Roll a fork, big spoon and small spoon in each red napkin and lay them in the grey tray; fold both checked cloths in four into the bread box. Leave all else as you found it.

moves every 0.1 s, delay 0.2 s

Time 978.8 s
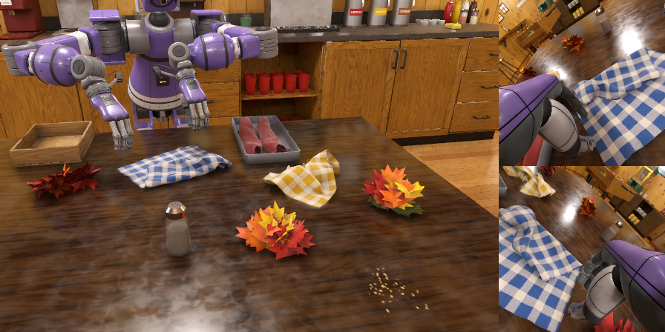C526 R410606500504600496566494425032t515523624i521570626m504570626r488571621e325559554 L455606537503600494450506586032t515476625i521430625m504430625r487430621e512553588

R499507502 L499507502
R498514503 L497514503
R498519505 L495519504
R498523506 L494523505e496511497
R498524505 L495524505e495510497
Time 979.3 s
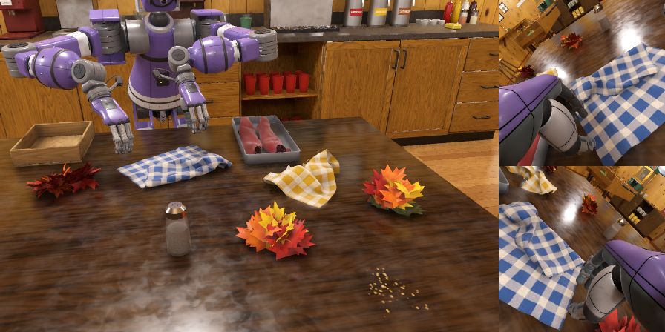C526 R409610501504600496566494425032t515523624i521570626m504570626r488571621e324560555 L454610538503600495450506586032t515476625i521430625m504430625r487430621e511555587

R498522504 L496522504
R499517502 L498518502
R499514501 L499515501
R500510500 L499510500
R500508500 L500507500
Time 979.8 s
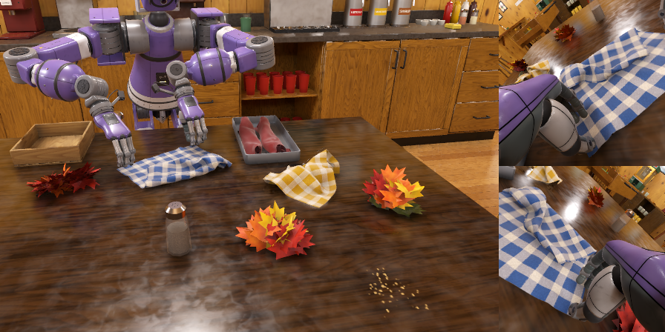C526 R409621503504600495566494426032t515523624i521570626m504570626r488571621e323564556 L452622540503600495450506586032t515476625i521430625m504430625r487430621e509561586

R500505500 L500504500
hold
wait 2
L500501500
R500501500
R500503500 L500503500
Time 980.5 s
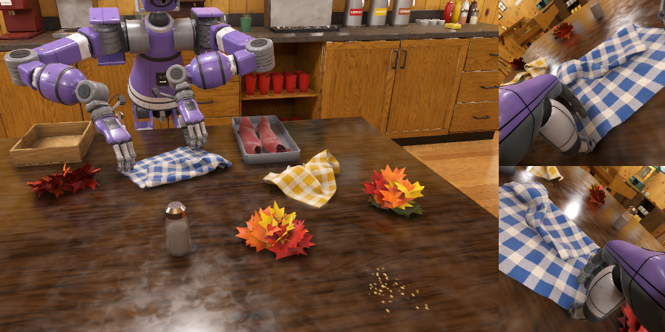C526 R409624503504600496566494425032t515523624i521570626m504570626r488571621e324566556 L452624540503600495450506586032t515476625i521430625m504430625r487430621e509563586

R500504500 L500503500
R500503500 L500503500
R500502500 L500502501
hold
Rt501500500
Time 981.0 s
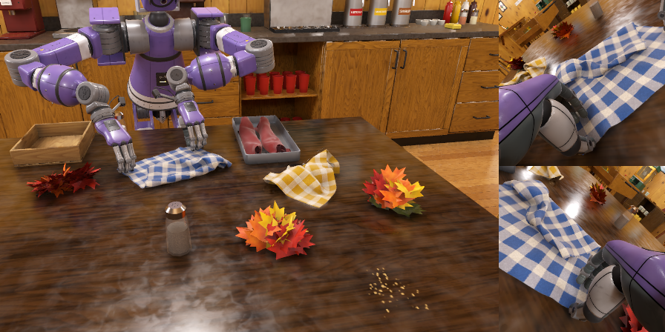C526 R409625503504600496566494425032t515523624i521570626m504570626r488571621e324566556 L452625540503600494450506586031t515476625i521430625m504430625r487430621e509563586

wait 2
L500503500t500501500
R500502500
R500503500
L501504500t500501500
R500504500t501502500i500498500m500499500r500495500 Lt500499500r500504500
Rt501507499i500495499m500497499r500493500 Lt501493499i500503500m500502500r500505500
Rt501513497i500492498m500496498 Lt500499500i500501500m500501500r500502500
Rt502516496i500492498m500495498 Lt501492498i500504499m500502499r500503500
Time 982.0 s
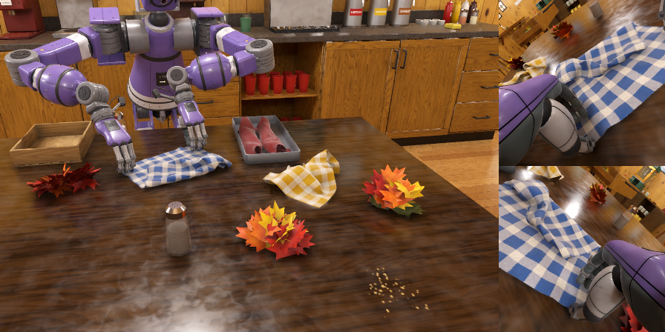C526 R408625503504600495566494426030t515524624i521569625m504570626r488568621e324566556 L451625540502600494450506587031t515476624i521430625m504430625r487432621e509564586

Rr500498500 Lt500500501i500502500m500502500r500499500
Rt501510498i500495499m500496500 Lt500497500i500502500m500501500r500503500
Rt500501500i500498500m500498500r500498500 Lt501492498i500505499m500503499
R500502500t499498502i500500501m500499501r500498500 L500504500t500501500i500501500m500501500r500501500
Rt499495502m500499501r500497500 Lt500495499i500503499m500502500r500502500
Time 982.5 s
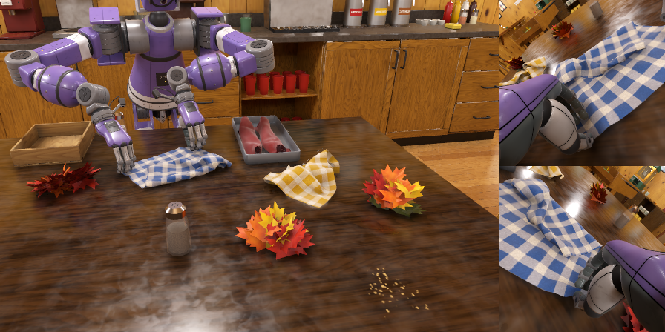C526 R409626503504600496566494426005t517541620i521559623m504563624r488563621e324567556 L452625540503600494450506587022t515470624i521434625m504433625r487435621e509564586

R500503500t499494502i500502501m500500501r500497500 Lt499507502i500497501m500499501r500497500
Rm500500501r500497500 Lt499508503i500498501
R500504500t499495502i500502501 L501504500t499510503
Rt499494502i500502501 Lt500504501m500501500r500503500
Rt499493502i500503501m500502501r500503500 Lt501496499i500505499m500503499r500506500
Rt499492502i500503501r500505500 L500504501t501489497i500509498m500505499
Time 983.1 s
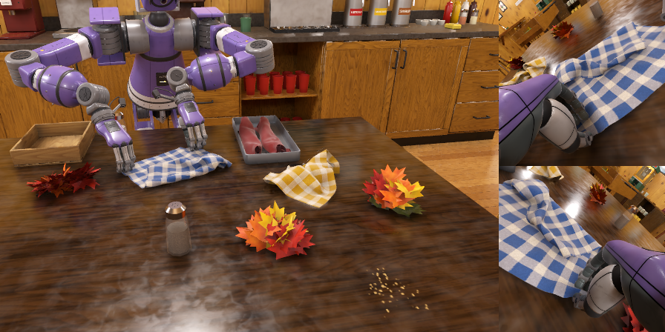C526 R409626503504600495566494426008t516538622i521560624m504562624r488558621e324567556 L452625539503600494450506586019t515468624i521434625m504434625r487434621e509564586

Rt499491503i500504501r500505500 Lt502483494i499511496m500506498
Rt499496502i500501501m500501501r500498500 Lt501485495i499509497m500505499r500502500
Rt500503500i500496499m500498500r500495500 Lm500504499r500502500
Rt501510497i500491498m500496499 L500503500
R499504500t501510496i500492497m500495498r500497500 Li500506499m500502500r500502500
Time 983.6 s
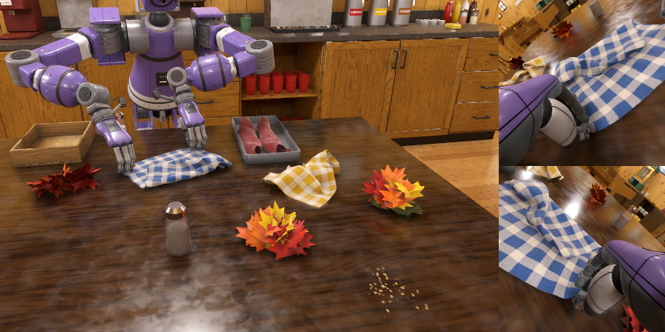C526 R409626502504600495566493426011t516537623i521562625m504563625r488563621e324567556 L452626540503600494450506586001t517457620i521442623m504439623r487439621e509564586

Rt501506498i500496499m500497499r500498500 Lt500495499i500505499r500502500
Rt500501500i500499500m500499500 Lt500498500i500504500m500500501r500502500
R499503500t500506498i500497499m500499500 L500504500t500495499i500505499m500501501r500502500
Rt501508498i500495499m500498500r500499500 Lr500502500
R500504500t501512495i499493497m500496499 L500504500t501491496i500508497m500503499r500502500
Rt501512495
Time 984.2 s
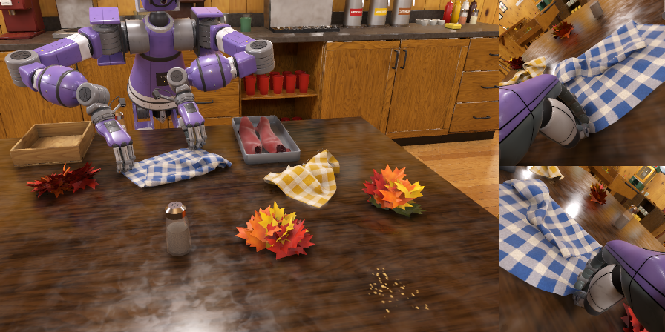C526 R409626503504600495566494426001t516542622i521556624m504559624r488556621e324567556 L452626540503600494450507586000t516456621i520443624m504443624r487444621e509564587

Rt501513495i499492497m500496499r500499500 L500503500t501489496i500509497
hold
Lm500502500
Ri500491497m501496499r500499500 L500504499t501488495i500510497r500501500
Rt501513495
Lm501502500r500502500
L500503500i499511496
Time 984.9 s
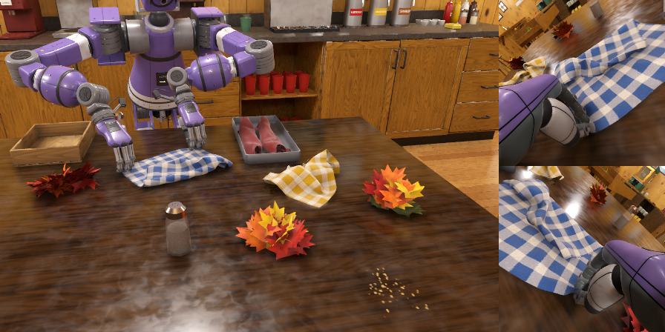C526 R409626503504600495566493426000t516542622i520556624m504557624r488555621e324567556 L452626540503600494450507586000t517456622i521443624m504446623r487445621e509564587

Rr500499500 Lm500502499
Ri500490497 Lt500487495
hold
Rt501514494m500496498
Rm500495498 Lt501487494r500501500
hold
Lm501503499
R499503500 L500502500
R499501500t501515494 L501500500
R499499500 L501498499
R500496501r500499500 L501495499501500500500
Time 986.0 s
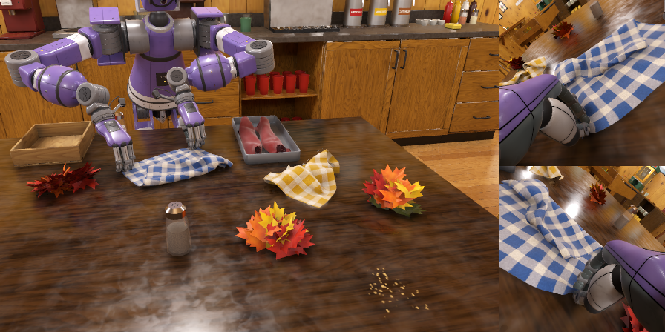C526 R409626502504600495566494426000t516542622i522556625m504556624r488553621e324567556 L452626540503600494450506586000t517455622i521443625m504446624r487448621e509564586

R500492501i498490496 L500492499
R500489500i498489496 L500489500
R500487499500499500500m500497499 L501487499
R501484499t502514494 L502484497
R501479498 L503480496
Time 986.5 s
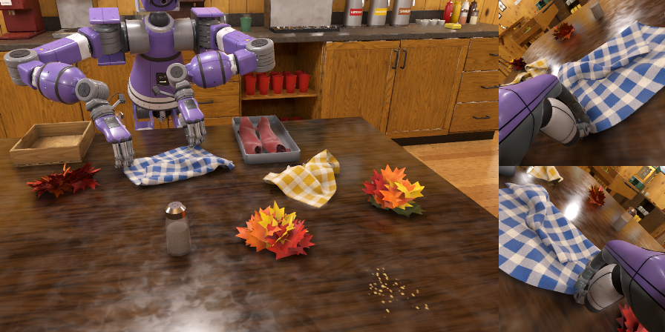C526 R409622503504600496567494426000t515544622i520556625m504555624r488552621e324566556 L452622540503600495450506587000t517455622i521443625m505446624r487448621e509563587

R502475497m500497499r500499500 L503475495e502483500
R502472497 L504472494
R503469497m500497499 L504469493501500499500
R503469496t502515494 L505469493
R503470496e504486496 L504470493
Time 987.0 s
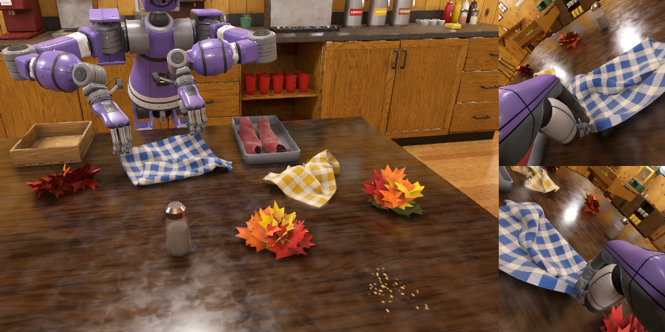C526 R409610501504600495567494426000t515543622i520556625m504554624r488552621e324562555 L454610537503600495450506587000t517455622i521443625m505447624r487448621e510556587

R503469497i500488496 L504469493
R502468498500501500500m501496499 L503469494500501500500e503482503
R501468499 L502468496e502481503
R500467500501502500500t502516493i499488495r500499500 L501467498500502500500e502480504
R499466501500502500500 L500466499500503500500
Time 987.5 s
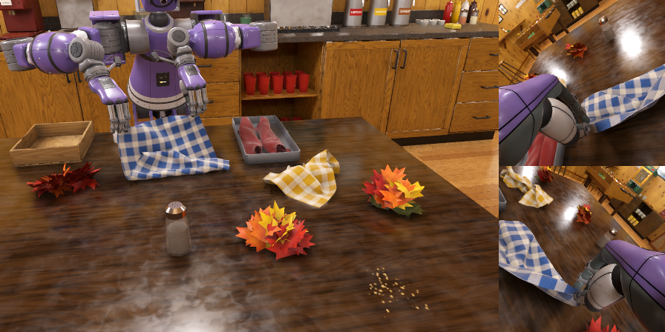C526 R411593500504600495567494426000t516543623i521556625m504554624r488551621e325555554 L455593534503600496451505587000t517455622i521443625m505447624r487448621e511547588

R499467502500503500500 L499466500500503500500
R499467503500503500500 L499467501500503500500
R498466503500503500500 L499466501500503500500
R498466503500503500500e504483499 L499466502500503500500
R498465503500503500500e504482499 L498465502500504500500
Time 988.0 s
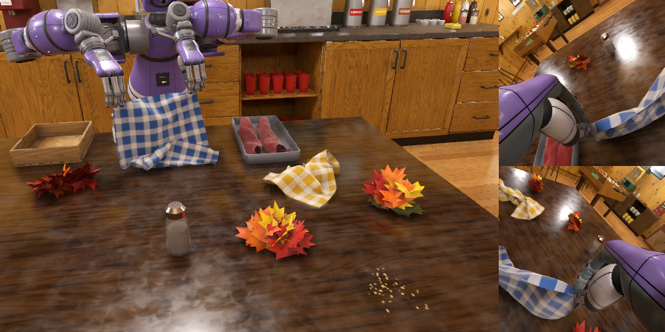C526 R410576501504600495563494423000t516543623i522556625m505554624r488550621e327549553 L455575534503600496456505589000t517455622i521443625m505447624r487448621e511538589

R498466503500503501500m500496498e506483500 L498466501500504500500
R498468504500503501500 L498468501500503500500
R498468504500503500500 L498468502500503500500e496483504
R497470505 L497470504
R495472507500501500500 L495473506500501500500
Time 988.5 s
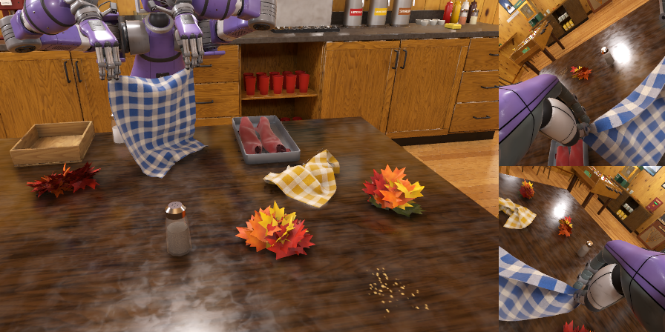C526 R409560503503600495559494420000t516543623i522556625m504554624r488550621e329541552 L454559534503600495461505592000t517455622i521443625m505447624r487448621e510530591

R494475508 L494475508500501500500
R494477509 L494477509
R494477509 L493477509
R493478509 L493478509
R493479509 L493479508
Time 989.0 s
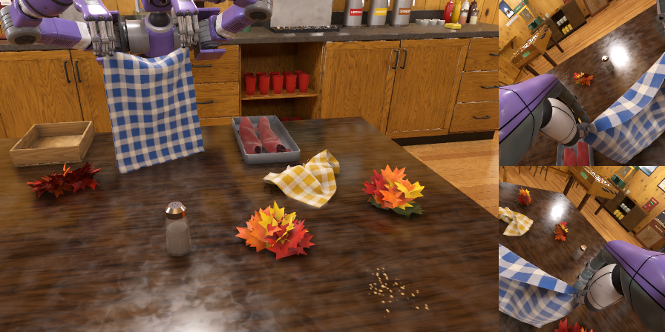C526 R406544507503600495558494418000t516543623i522556625m504554624r488550621e330535553 L452544538503600495463506593000t516455622i521443625m505447624r487448621e507522593

R494482508 L494482508
R496486506 L496486506
R498491504 L497491504
R499495502 L499495502
L500498501
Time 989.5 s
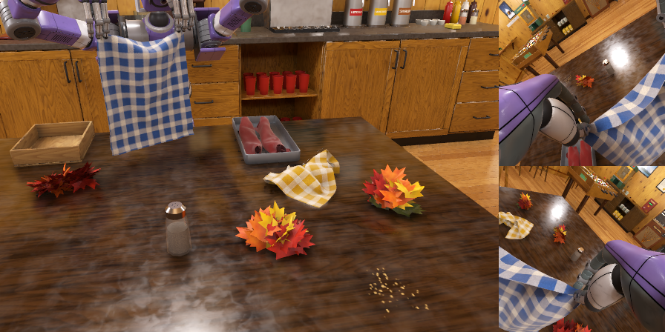C526 R403535511503600495558494418000t516543623i522556625m504554624r488550621e330531554 L449534542503600495463506593000t516455622i521443625m505447624r487448621e504516593

Le501497503
L500500500
hold
hold
hold
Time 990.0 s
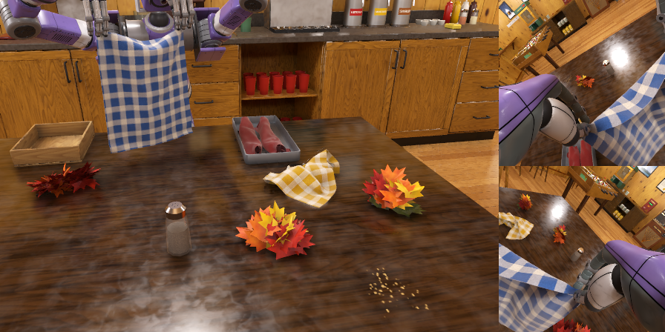C526 R403534511503600495558494418000t516543623i522556625m504554624r488550621e330530555 L449533543503600495463505593000t516455622i521443625m505447624r487448621e503514594

hold
hold
hold
hold
hold
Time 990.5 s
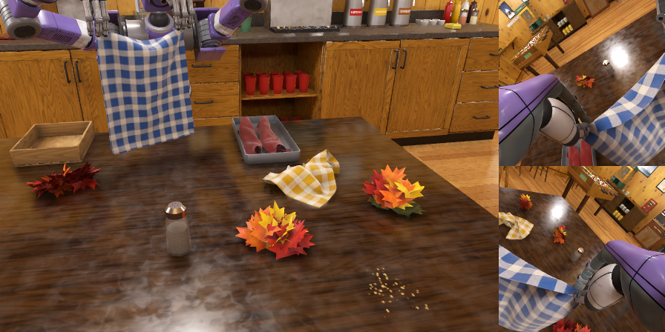C526 R403534511503600495558494418000t516543623i522556625m504554624r488550621e330530555 L448533543503600495463505593000t516455622i521443625m505447624r487448621e503514594

hold
hold
hold
hold
hold
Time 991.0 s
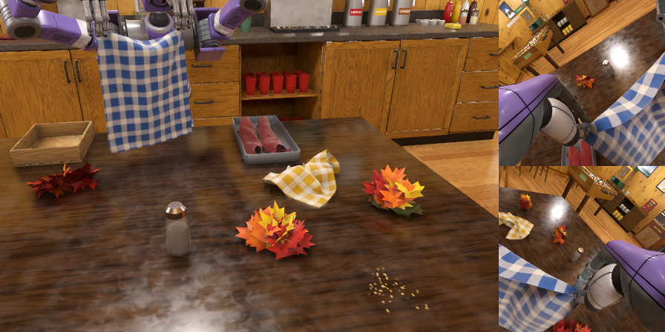C526 R403534511503600495558494418000t516543623i522556625m504554624r488550621e330530555 L448533543503600495463505593000t516455622i521443625m505447624r487448621e503514594

hold
hold
hold
hold
hold
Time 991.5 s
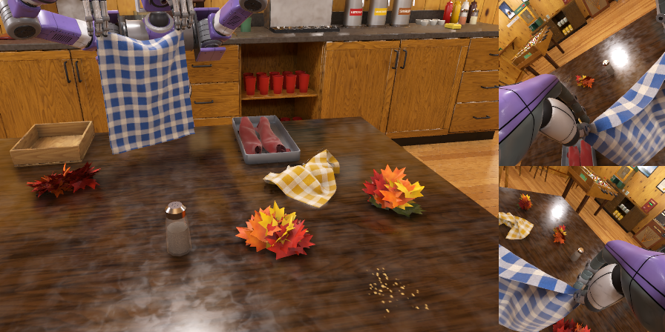C526 R403534511503600495558494418000t516543623i522556625m504554624r488550621e330530555 L448533543503600495463505593000t516455622i521443625m505447624r487448621e503514594

hold
hold
hold
hold
hold
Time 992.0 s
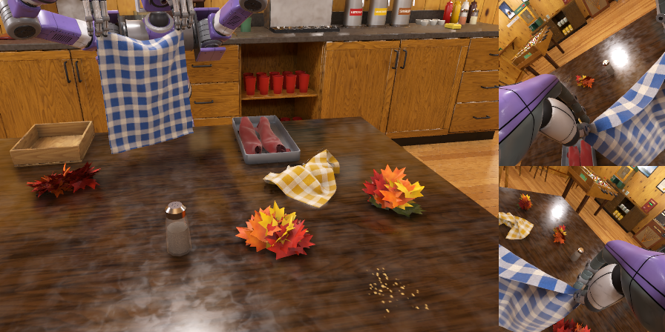C526 R403534511503600495558494418000t516543623i522556625m504554624r488550621e330530555 L448533543503600495463505593000t516455622i521443625m505447624r487448621e503514594

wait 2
R500502500 L500502500
R500505500 L500505500
R500509500 L500510500
R500513500e493504503 L500514500
R501517499500501500500 L501517499
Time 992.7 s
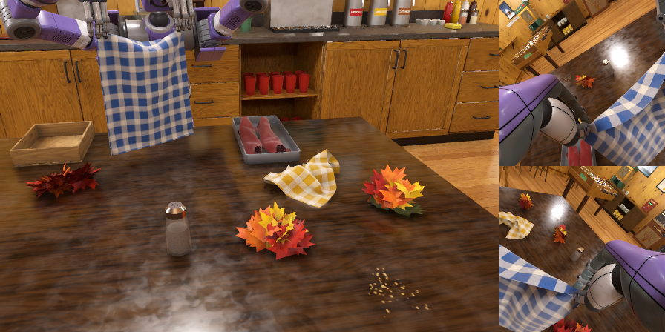C526 R403535511503600495558494418000t516543623i522556625m504554624r488550621e330531555 L448535543503600495463506593000t516455622i521443625m505447624r487448621e504515594

R501518498 L502519499499501500500
R503518496 L503518497
R505515494 L505516494
R507513491 L506513490
R508511488 L508512488
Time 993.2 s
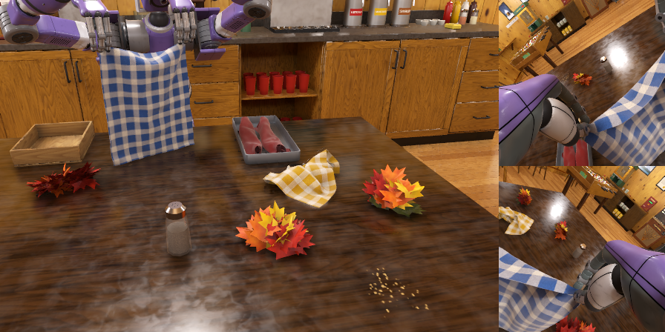C526 R404544510503600495557494418000t516543623i522556625m504554624r488550621e327534555 L449544542503600494464506593000t516455622i521443625m505447624r487448621e507520593

R509510487 L509510487
R509510487 L510510487
R509511487 L509510487
R509511487 L509511487
R509512487 L510512487
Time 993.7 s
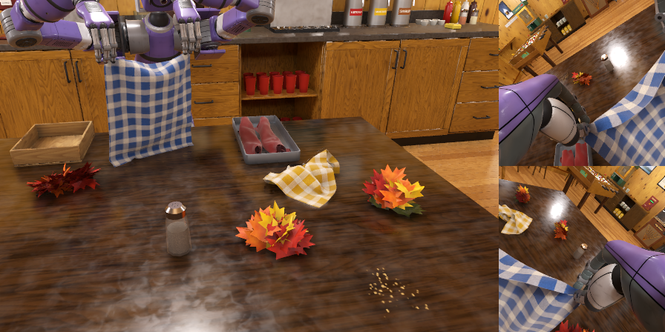C526 R408550504503600495557494418000t516543623i522556625m504554624r488550621e331536552 L454550535503600494464506593000t516455622i521443625m505447624r487448621e509525592

R510512486 L510512487e505505502
R510513486 L510513486
R510513486 L510513486
R509514487 L509513486500499500500
R509514487 L509513486
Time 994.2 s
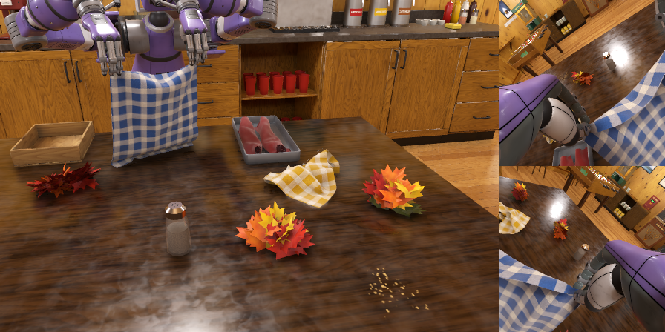C526 R413556496503600495557494418000t516543623i522556625m504554624r488550621e335539549 L459556528503600495463506593000t516455622i521443625m505447624r487448621e511528592

R510514486e509502496 L510514486
R510515485 L511515486499499500500
R511514486 L511515486499498500500
R510516486 L510516486500498500500
R510515485 L510515485500498500500
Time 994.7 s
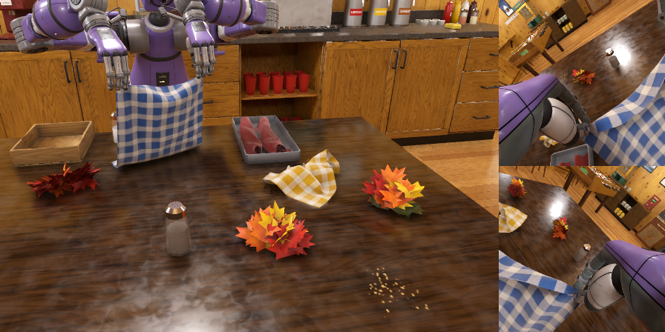C526 R419564489503600495557495418000t516543623i522556625m504554624r488550621e341541546 L464564520503600494462506592000t516455622i521443625m505447624r487448621e512533592

R510515485 L510515485500498500500
R511515486 L510515486
R510515486 L510515486500498500500
R510515485 L510515485499498500500
R510515485 L510516485499498500500
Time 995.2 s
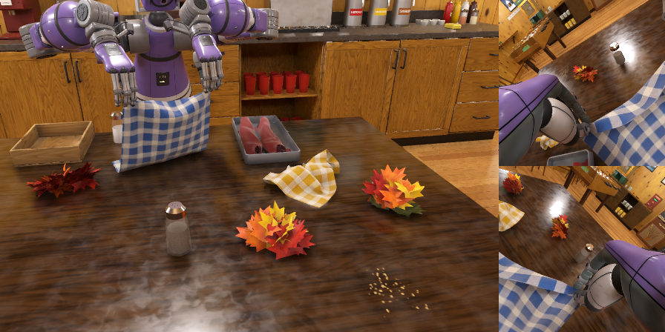C526 R424572481503600496557495418000t516543623i522556625m504554624r488550621e347544544 L469572513503600495459506591000t516455622i521443625m505447624r487448621e512538590

R510516487 L510515487
R509515489 L508515489500498500500e499506498
R506516492e507506498 L506516492e498504499
R502516496e501505500 L502516496
R499514502e493504502 L499515502
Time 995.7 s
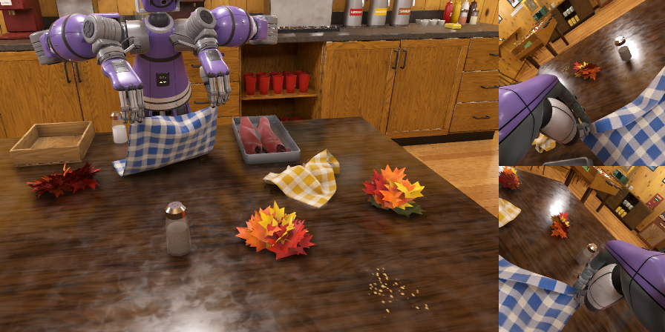C526 R429580474503600496557495418000t516543623i522556625m504554624r488550621e355548541 L474580506503600495456506589000t516455622i521443625m505447624r487448621e511543588

R495517507 L496516507
R493514509 L494513509
R492512511 L492512511
R491510512 L491511512
R491510512 L491510513
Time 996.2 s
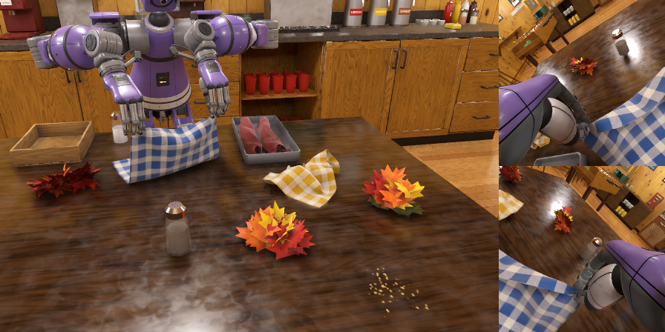C526 R427588477503600495557494418000t516543623i522556625m504554624r488550621e352551542 L473588508503600494456506589000t516455622i521443625m505447624r487448621e512546588

R491511513 L491510513
R491511513 L491511513
R491510513501500500500 L491511512
R491511512 L491511513501500501500
R491511512 L491511513
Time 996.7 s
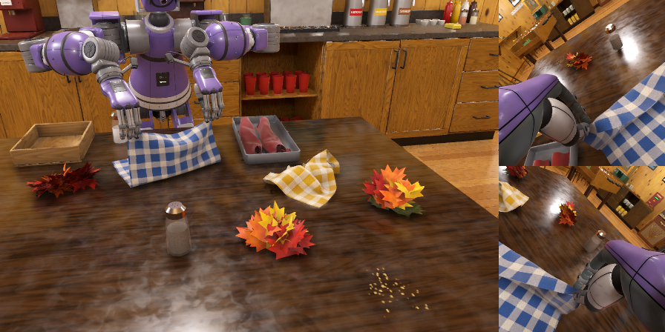C526 R423593483503600495557494418000t516543623i522556625m504554624r488550621e344554544 L468593515503600494456506589000t516455622i521443625m505447624r487448621e513549589

R492511512501500501500 L492511512501500500500e500501500
R491512512 L492512512502500500500
R491511511501500501500 L491511511
R492511512 L491512511501500501500
R492512512502500501500e490501505 L492512511501500501500
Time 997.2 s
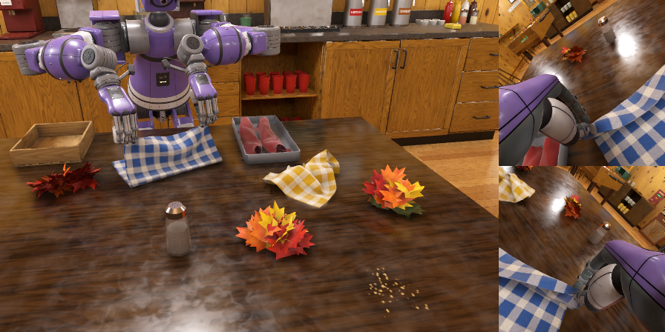C526 R418599490502600496557496418000t516543623i522556625m504554624r488550621e337557547 L464599521502600496455504589000t516455622i521443625m505447624r487448621e514551590

R493512510e492500504 L493511510
R493512509 L493512510502500500500
R494512509501500501500 L494512509502500501500
R494512509502500501500 L494512509
R494511508 L495511508501500501500
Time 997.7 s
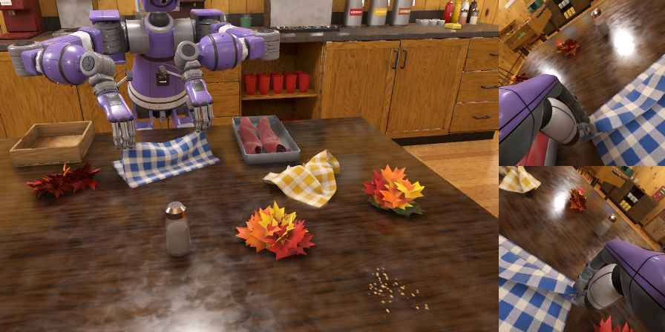C526 R414606495501600498557498418000t516543623i522556625m504554624r488550621e332558550 L459606527501600498455502589000t516455622i521443625m505447624r487448621e513554589

R495509507 L495510507
R497507505501500501500 L496507505501500500500
R498504503 L498504503
hold
hold
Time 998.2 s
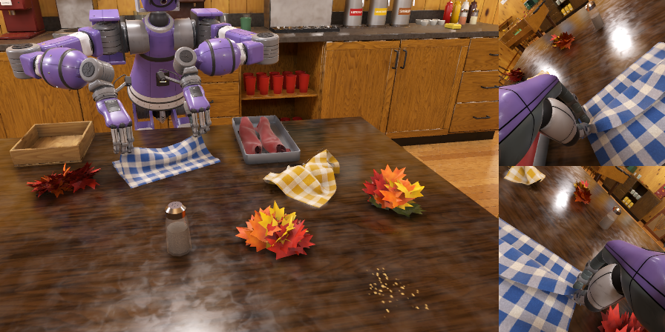C526 R412610499500600500557500418000t516543623i522556625m504554624r488550621e329560551 L457610531500600500455500589000t516455622i521443625m505447624r487448621e513558589

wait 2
R501498498 L501498498
R502495497499500499500 L502495497
R504491494 L504491494499501500500
R506487491498500499500 L506487492498501499500
R508483488498500499500 L508483489497501499500e503488502
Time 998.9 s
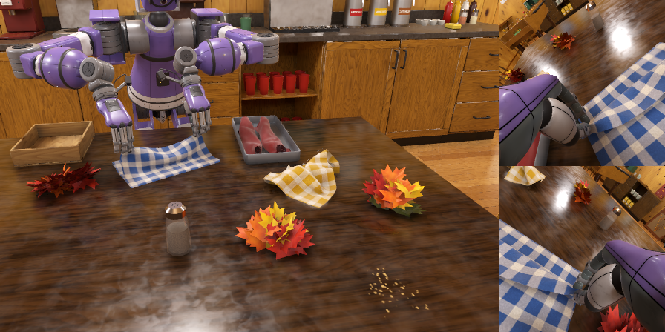C526 R412609498500600500557500418000t516543623i522556625m504554624r488550621e330560551 L457609530500600500455500590000t516455622i521443625m505447624r487448621e513557589

R509480488498500498500 L509480488497502499500
R508477489498500498500 L509477489498502499500
R505476492498500499500 L507476492498502499500
R503472495498500499500e505487497 L503472495499502499500
R501469498e503485498 L501470499499502499500
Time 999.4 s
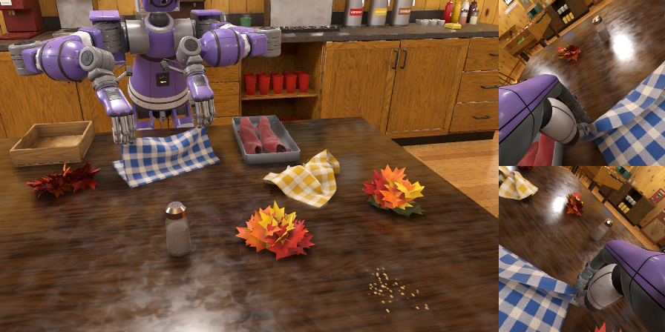C526 R416599492503600496557495418000t516543623i522556625m504554624r488550621e333558549 L462599524502600496458505591000t516455622i521443625m505447624r487448621e514552590

R499467500e500484500 L499466501499502500500
R498466502 L499466502500503500500
R498465503 L498465502
R498465504 L498465504501502500500e499481502
R496467506e501490500 L496467506500502500500e498480502
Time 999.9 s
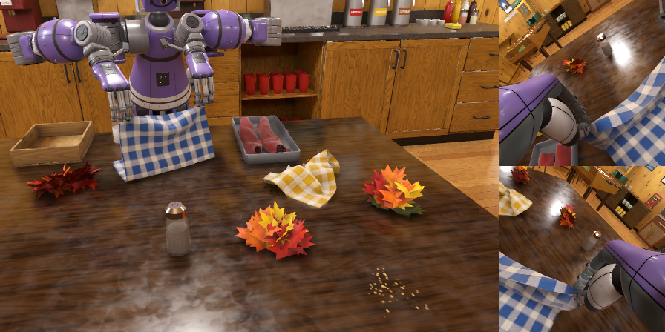C526 R416584492504600495557494418000t516543623i522556625m504554624r488550621e334550548 L462584524502600494462506592000t516455622i521443625m505447624r487448621e515544591

R494468508e498487502 L494468508500502500500e497481502
R492471511e494487504 L492471511
R491470513e493486506 L490470513e497489500
R490473515 L489473515e495484501
R489473516 L489473516
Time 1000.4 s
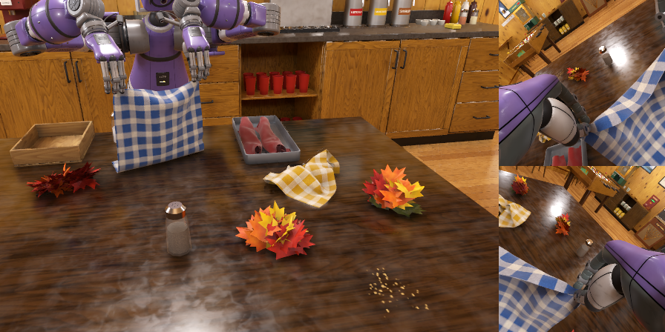C526 R413565496504600495557494418000t516543623i522556625m504554624r488550621e333543549 L459565528502600494465506593000t516455622i521443625m505447624r487448621e514535592

R489473516 L489473516
R489474516 L489473516
R489475515 L489475515
R489476514 L490477514
R490479514 L490479514
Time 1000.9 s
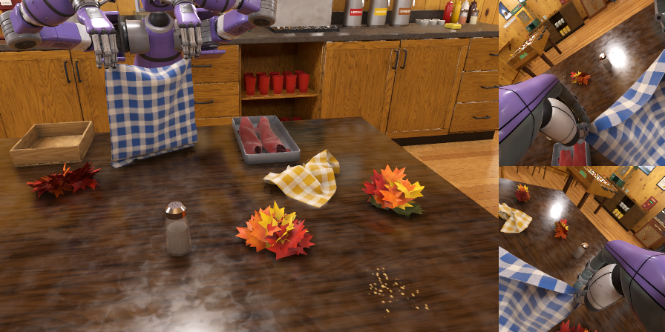C526 R408552504504600495557494418000t516543623i522556625m504554624r488550621e329538553 L454552536502600494465506593000t516455622i521443625m505447624r487448621e510526593

R491482513 L490482513
R493486511 L492486510
R496491506 L495491506
R500495500 L500495501
R504499494 L504499495
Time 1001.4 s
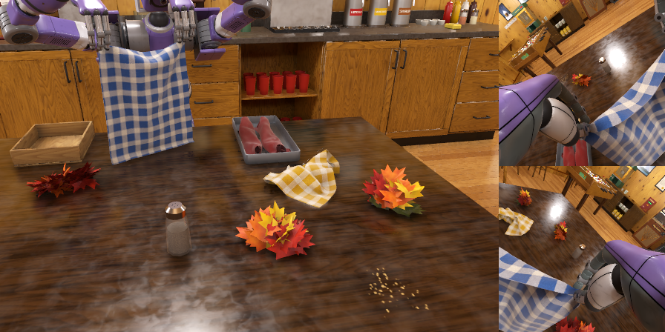C526 R403542511504600495557494418000t516543623i522556625m504554624r488550621e327534555 L449542543502600494465506593000t516455622i521443625m505447624r487448621e507520593

R508502489 L508502489
R510505486e510498495 L511505485e506504502
R512506483e511498494 L512506483
R512506483 L512506483
R512507483 L512506483
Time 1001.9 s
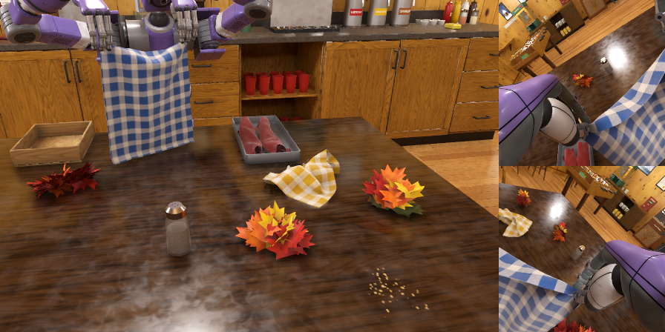C526 R406542507503600495557494418000t516543623i522556625m504554624r488550621e330533554 L452542539502600495465506593000t516455622i521443625m505447624r487448621e507520593

R511507484 L512507484
R511508484 L512508484
R511509484 L511509484
R511510485 L511509484
R511510485 L510511485
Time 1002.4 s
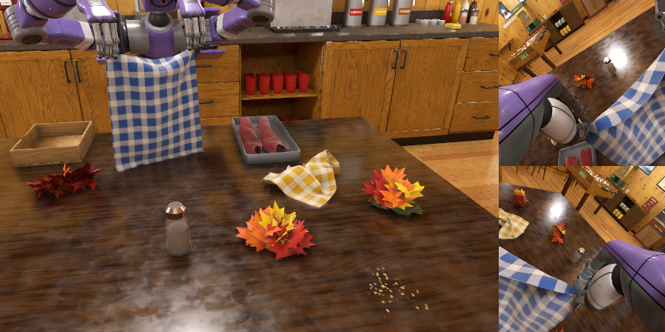C526 R412546498503600495557494418000t516543623i522556625m504554624r488550621e336534550 L458546530502600495465506593000t516455622i521443625m505447624r487448621e509524593

R510511486 L510512487
R509513487 L509513487
R508515488 L509514488
R508516489 L508515489
R507514490 L507514490e503507500
